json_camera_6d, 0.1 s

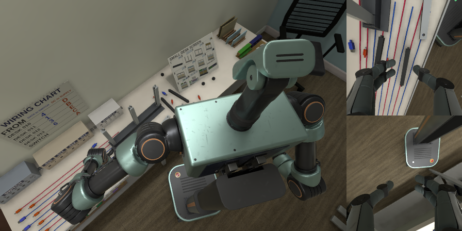R 407 181 1176, -3 49 87, -98 17 -13, 45, tips 0 -31 145, 12 30 146, -12 30 146. L -363 282 1129, -3 40 92, 81 55 -22, 37, tips 0 27 146, 12 -26 147, -12 -26 146. Base. Camera 1271, 0 -44 -90
{"right": {"position": [0.407, 0.181, 1.176], "rotation": [0.215, 0.855, -0.473, -0.976, 0.175, -0.128], "gripper": 0.045, "thumb": [0.000, -0.031, 0.145], "index": [0.012, 0.030, 0.146], "middle": [-0.012, 0.030, 0.146]}, "left": {"position": [-0.363, 0.282, 1.129], "rotation": [0.591, -0.732, 0.338, 0.806, 0.551, -0.217], "gripper": 0.037, "thumb": [0.000, 0.027, 0.146], "index": [0.012, -0.026, 0.147], "middle": [-0.012, -0.026, 0.146]}, "base": [0.000, 0.000, 0.000]}

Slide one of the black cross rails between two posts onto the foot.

{"right": {"position": [0.407, 0.181, 1.176], "rotation": [0.215, 0.854, -0.474, -0.976, 0.174, -0.129], "gripper": 0.045, "thumb": [0.000, -0.032, 0.145], "index": [0.012, 0.031, 0.146], "middle": [-0.012, 0.031, 0.146]}, "left": {"position": [-0.390, 0.329, 1.147], "rotation": [0.660, -0.678, 0.324, 0.751, 0.613, -0.246], "gripper": 0.037, "thumb": [0.000, 0.028, 0.146], "index": [0.012, -0.026, 0.147], "middle": [-0.012, -0.026, 0.147]}, "base": [0.000, 0.000, 0.000]}
